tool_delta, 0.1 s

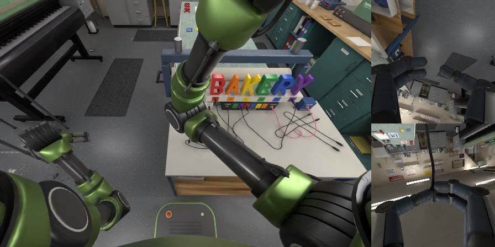R 72 47 413, -29 17 94, -96 -5 -28, 2, tips 0 -9 125, 12 10 130, -12 10 131. L -487 586 319, 12 87 48, -98 19 -10, 21, tips 0 20 130, 12 -18 131, -12 -18 131. Base. Head 0 55. Camera 774, 0 82 57, 100 0 0

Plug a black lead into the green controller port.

R421496491501502491498t500516489i500484490m500482489 L500500500500500500499t500500500i500500500m500499500
